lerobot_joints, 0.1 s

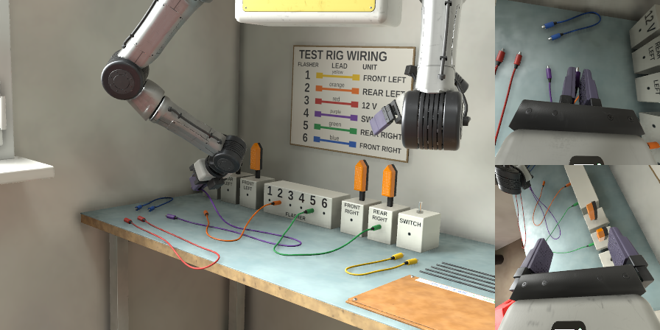R joints -36 3 -1 140 -135 73 -49, 239 -119 290, 41 68 -61, 80 -59 -12, 94. L joints 0 47 -62 99 -23 -91 -49, 280 407 101, 40 72 -56, 87 -49 0, 11. Torso joints 611. Base. Camera -1318 -388 456, 91 37 -17, 38 -92 2
{"right_j1.pos": -36.1, "right_j2.pos": 3.0, "right_j3.pos": -1.2, "right_j4.pos": 139.9, "right_j5.pos": -134.9, "right_j6.pos": 73.1, "right_j7.pos": -48.6, "right_grip.pos": 100, "left_j1.pos": 0.3, "left_j2.pos": 47.5, "left_j3.pos": -61.9, "left_j4.pos": 99.1, "left_j5.pos": -22.9, "left_j6.pos": -91.3, "left_j7.pos": -48.7, "left_grip.pos": 11, "t1.pos": 611.3, "forward.pos": 0.0, "left.pos": 0.0, "turn_left.pos": 0.0}

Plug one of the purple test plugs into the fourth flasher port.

{"right_j1.pos": -36.1, "right_j2.pos": 3.0, "right_j3.pos": -1.1, "right_j4.pos": 139.9, "right_j5.pos": -134.9, "right_j6.pos": 73.1, "right_j7.pos": -48.6, "right_grip.pos": 100, "left_j1.pos": 1.2, "left_j2.pos": 47.8, "left_j3.pos": -68.3, "left_j4.pos": 101.7, "left_j5.pos": -31.3, "left_j6.pos": -85.9, "left_j7.pos": -53.5, "left_grip.pos": 0, "t1.pos": 611.3, "forward.pos": 0.0, "left.pos": 0.0, "turn_left.pos": 0.0}
